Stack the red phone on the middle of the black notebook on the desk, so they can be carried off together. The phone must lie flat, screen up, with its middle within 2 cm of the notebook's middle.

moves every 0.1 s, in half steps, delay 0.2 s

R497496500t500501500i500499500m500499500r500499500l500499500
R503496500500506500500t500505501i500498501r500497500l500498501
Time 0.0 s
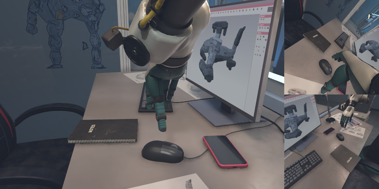C518 R511546365500600500487500599096t515488623i521606624m504606625r487607622l472604602e524456273

R511496504500514500500t500519504i500490503m500492500
R523496507500524500500t500501501i500499501m500497500
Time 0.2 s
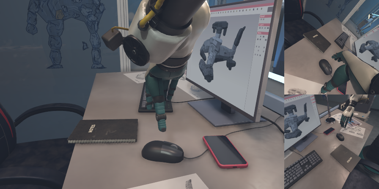C518 R511546366500600500488500599096t515490623i521604625m504606625r487605622l472603603e524457273

R533496509500534500500t500496499l500499501
R543498511502546499500m500502500
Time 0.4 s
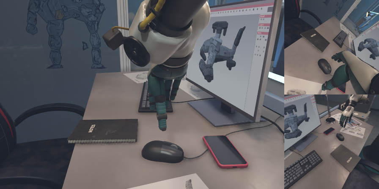C518 R513546366500600500496500600086t515499626i521599626m504601625r488604622l472602603e523459272

R548500515500554497500
R552500517500556497500
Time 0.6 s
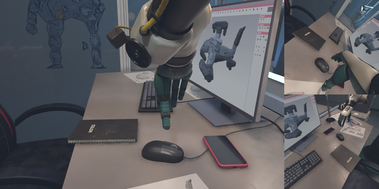C518 R517546367500600500511500599095t515491624i521601626m504602625r487604622l472602604e522463270

R554500518500556500500l500501500
R555500517500558500500
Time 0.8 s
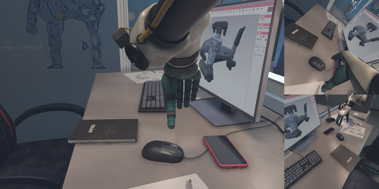C518 R523547369500600500530500595096t515491624i521601626m504603625r487604622l472602604e519470269

R555502517502558499500
R554502518500558497500
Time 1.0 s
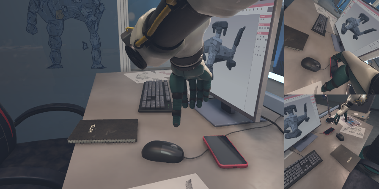C518 R529547371500600500548500588096t515491624i521601626m504603625r487604622l472601604e516477270

R554504518500556497500
R554504518499558498500
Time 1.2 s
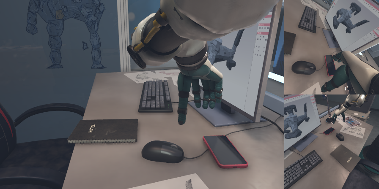C518 R535548373500600501565499576096t515491624i521601626m504603625r487604622l472601604e512484273

R555506517499558498500
R554506518500558497500
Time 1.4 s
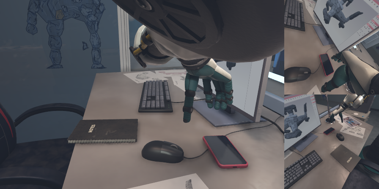C518 R540548374500600500579500562096t515491624i521601626m504603625r487604622l472601604e507489279

R554506518500558497500
R550508516500554497500
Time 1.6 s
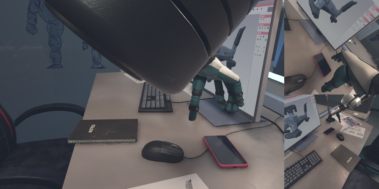C518 R546549376500600500589500545096t515491624i521601626m504603625r487604622l472601604e502493286

R548508515500552497500
R540508511500544497500
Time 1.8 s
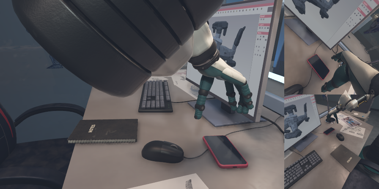C518 R551550378500600500596499527096t515491624i521601626m504603625r487604622l472601604e497495295

R533506509500534497500
R522504505499520498500
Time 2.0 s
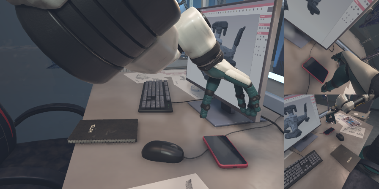C518 R556552379501600500599499510096t515491624i521601626m504603625r487604622l472601604e493494304

R513504503500510500500
R507500499
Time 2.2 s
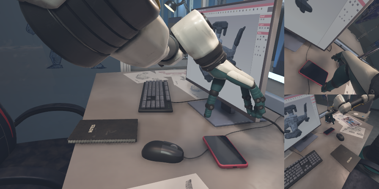C518 R558553380501600500600499502096t515491624i521601626m504603625r487604622l472601604e490492310

hold
hold
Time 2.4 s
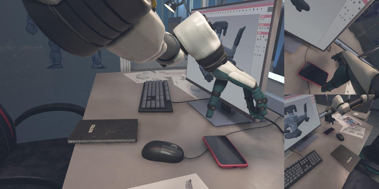C518 R559553381501600500600500501096t515491624i521601626m504603625r487604622l472601604e490491313

hold
hold
hold
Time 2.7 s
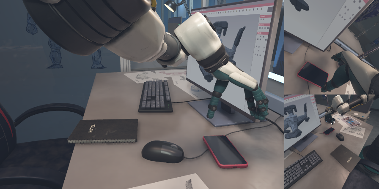C518 R559553381501600500600499501096t515491624i521601626m504603625r487604622l472601604e490491312

hold
R497492497
R496490495
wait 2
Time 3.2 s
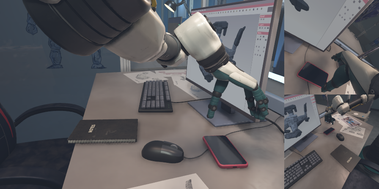C518 R559553381501600500600499501096t515491624i521601626m504603625r487604622l472601604e490491312

hold
hold
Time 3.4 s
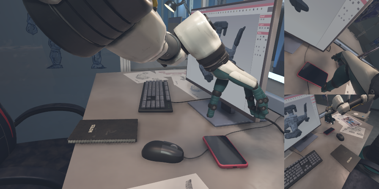C518 R559553380501600500600499501096t515491624i521601626m504603625r487604622l472601604e490491312

R497500497
R497514497e498514507
R496532498e498532507
R496550498e496546508
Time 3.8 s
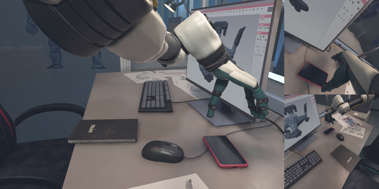C518 R559553380501600500600499501096t515491624i521601626m504603625r487604622l472601604e490491312

R499550498e496548508
R499542498e499546506
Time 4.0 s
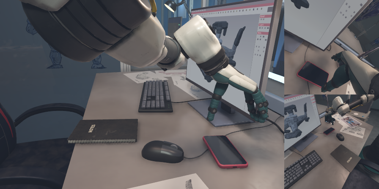C518 R559558380501600500600499501096t515491624i521601626m504603625r487604622l472601604e489496312

R497538497499500498500e501546502
R497540497e501546502
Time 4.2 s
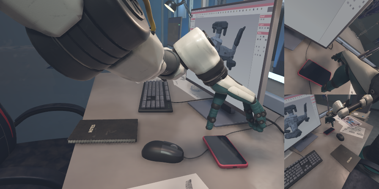C518 R559564380501600500600499501096t515491624i521601626m504603625r487604622l472601604e489501313

R497540497e503548500
R499534498e507548496
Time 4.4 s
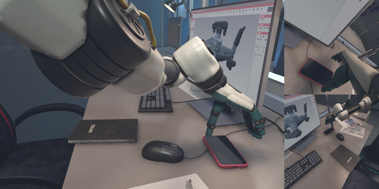C518 R559568380501600499600499501096t515491624i521601626m504603625r487604622l472601604e490506312

R499524498e511546491
hold
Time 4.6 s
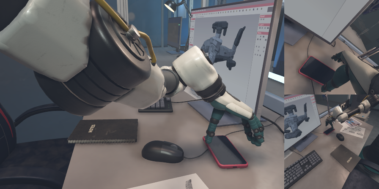C518 R559573380501600499600499501096t515491624i521601626m504603625r487604622l472601604e490511312

hold
hold
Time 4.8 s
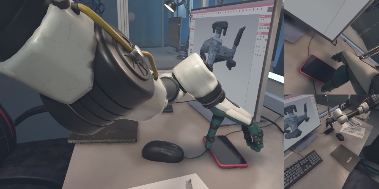C518 R559576380501600499600499501096t515491624i521601626m504603625r487604622l472601604e491516311

hold
hold
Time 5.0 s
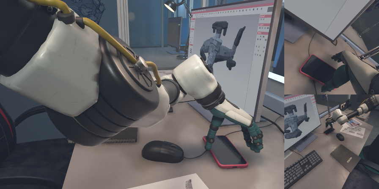C518 R559575381502600500600498501096t515491624i521601626m504603625r487604622l472601604e491515311

hold
R496498498
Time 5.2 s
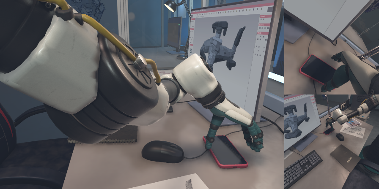C518 R559575380501600499600499501096t515491624i521601626m504603625r487604622l472601604e491515311

R493502498
R490504498503498500500
R489506496
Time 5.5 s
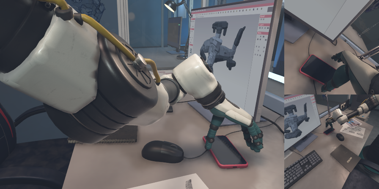C518 R559575380501600499600499501096t515491624i521601626m504603625r487604622l472601604e491515311

R492506496
R492506499500498500500
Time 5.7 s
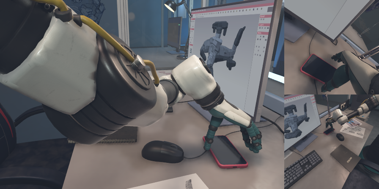C518 R558576380501600500600499502096t515491624i521601626m504603625r487604622l472601604e491516309

R493508498
R495506497
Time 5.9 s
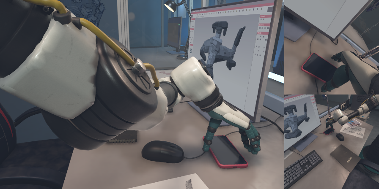C518 R558577380501600500600499502096t515491624i521601626m504603625r487604622l472601604e491516310

R497508497
R497506497
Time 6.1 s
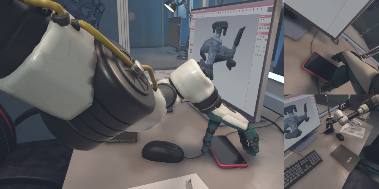C518 R557578380501600500600499503096t515491624i521601626m504603625r487604622l472601604e490517310

R496508498
R496506498
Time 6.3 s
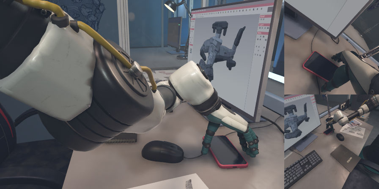C518 R557579380501600500600499503096t515491624i521601626m504603625r487604622l472601604e490517310

R497508500
R497496497
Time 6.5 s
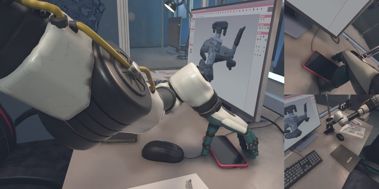C518 R557581380501600500600499503096t515491624i521601626m504603625r487604622l472601604e489517311

hold
hold
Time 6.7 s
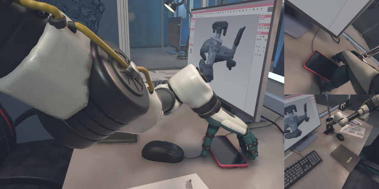C518 R557581381502600500600498503096t515491624i521601626m504603625r487604622l472601604e489517311

hold
hold
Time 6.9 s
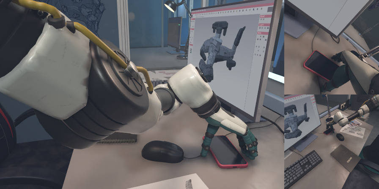C518 R557581380501600500600499503096t515491624i521601626m504603625r487604622l472601604e489517311

hold
Rt500508501i500498500m500495500r500495500l500496502
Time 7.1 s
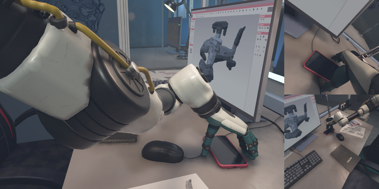C518 R557581380501600500600499503096t515491624i521601626m504603625r487604622l472601604e489517311

Ri500498500
Rm500495500r500495500l500495502
Rt500504500m500495500r500495500l500495502
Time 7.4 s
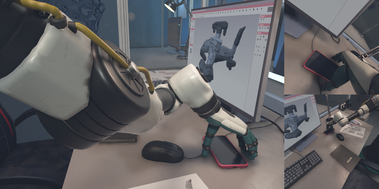C518 R557580380501600500600499503087t515496625i521597627m504600625r488600622l472597606e489517311

Rt500504500m500495500r500495500l500495502
Rt500504500m500495500r500495500l500494501
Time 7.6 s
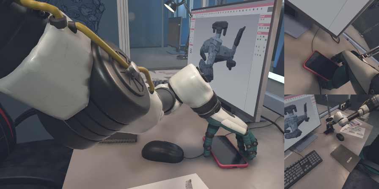C518 R557580380501600500600499503083t515498625i521596627m504597625r488597622l473592608e489517311

Rt500505500i500508498m500495500r500495500l500495500
Rm500495500r500495500l500497500
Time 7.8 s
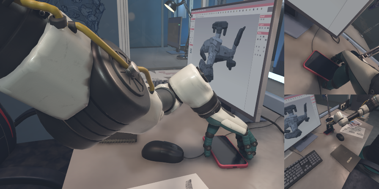C518 R557580380501600500600499503080t515500624i521596627m504594625r488594622l473589609e489517311

Rt500505500m500495500r500495500l499501499
Rt500505500m500495500r500495500l499503498
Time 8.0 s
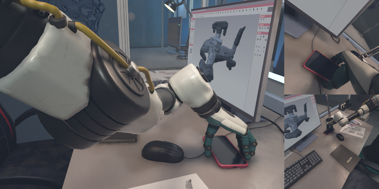C518 R557580380501600500600499503079t515502624i521601626m504591625r488591622l474583611e489517311

Rt500501500m500499500r500502500l499508498
Rt500511500i500495501m500498500l499511497
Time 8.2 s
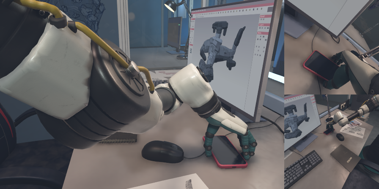C518 R557580380501600500600499503079t515503624i521603625m504590625r488589622l474582611e489517311

Rt501520500i500490503m500496500
Rt501525499i500489503m500494500r500499500
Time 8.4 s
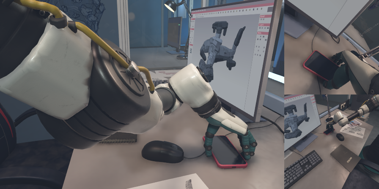C518 R557580380501600500600499503078t515503624i521602626m504590625r488591622l473589609e489517311

Rt501522499m500491499r500497500
R500498497i500495501m500487499r500495500l500499500
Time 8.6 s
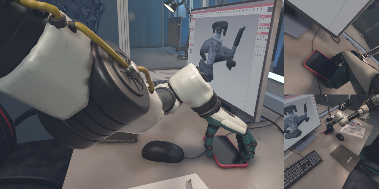C518 R557580380501600500600499503071t515508625i521595627m504592625r487592622l472593608e489517311

Rt500520498
Rt500521498m501488499
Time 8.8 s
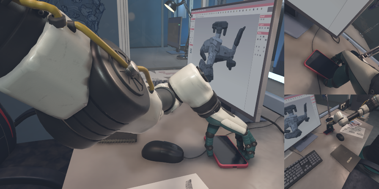C518 R557580381501600500600499503070t515508625i521594628m504591625r487591621l473592608e489517311

hold
hold
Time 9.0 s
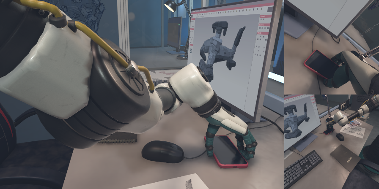C518 R557580381501600500600499503070t515507625i521593628m504591625r487591621l472592608e489517311

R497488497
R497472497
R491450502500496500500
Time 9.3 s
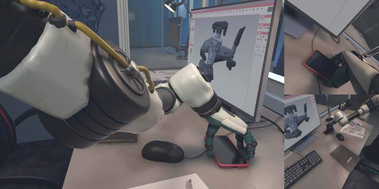C518 R557580380501600500600499503070t516508625i521593628m504591625r487591621l472592608e489517310

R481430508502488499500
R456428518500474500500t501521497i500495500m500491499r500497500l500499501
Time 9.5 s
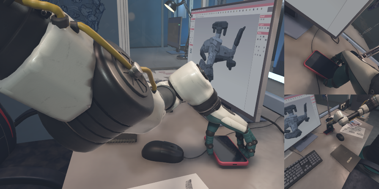C518 R556576381501600500600499504065t516511625i521593628m504588625r487589621l472592608e491517308

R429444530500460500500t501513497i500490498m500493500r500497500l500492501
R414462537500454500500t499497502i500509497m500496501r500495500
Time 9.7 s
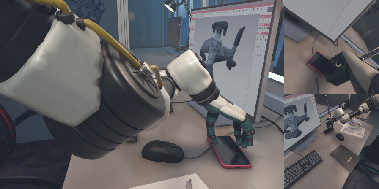C518 R553569382501600501599498511041t516528623i521589628m504580624r487587622l472592608e494517304

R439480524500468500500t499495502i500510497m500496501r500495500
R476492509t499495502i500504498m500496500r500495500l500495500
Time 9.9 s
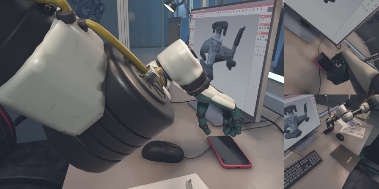C518 R545565386502600501596498527033t516533622i521585627m504576625r487585622l473584609e494518301

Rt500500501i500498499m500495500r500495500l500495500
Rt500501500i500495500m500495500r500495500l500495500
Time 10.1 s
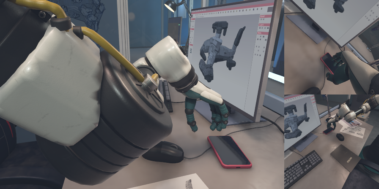C518 R541565387502600501595498533041t515527624i521593625m504574625r487581622l473583609e494519300

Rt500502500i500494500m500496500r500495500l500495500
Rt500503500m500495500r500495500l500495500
